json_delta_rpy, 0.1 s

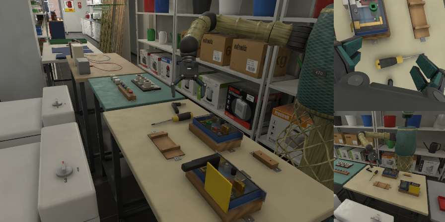R 749 -183 117, 21 47 -86, 91 -42 0, 112. Camera 1216 625 452, -38 -83 -40, -91 41 2

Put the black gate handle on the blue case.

{"arm": {"position": {"x": 0.6, "y": -9.4, "z": -0.6}, "rotation": {"roll": 1.0, "pitch": -0.4, "yaw": 6.5}}}
